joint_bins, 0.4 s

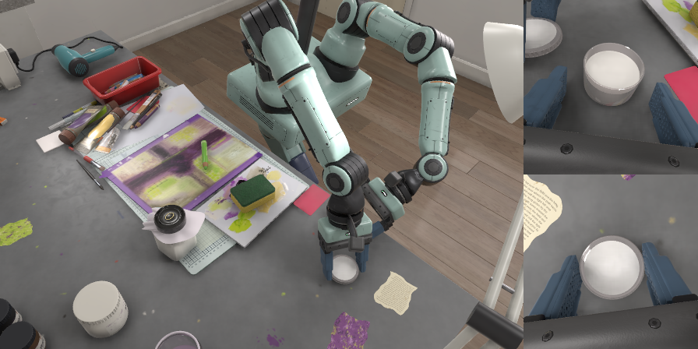R joints 40 24 21 97 134 -32 35, 398 -427 28, 27 -14 -95, -48 -88 0, 63. L joints -27 74 9 61 47 49 64, 329 -333 23, -31 -85 -43, -94 35 -1, 86. Torso joints 255. Camera 613 -851 778, -51 47 -72, 68 73 -1

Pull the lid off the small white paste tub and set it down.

127 131 126 127 126 129 130 207 129 88 113 151 114 141 145 234 128
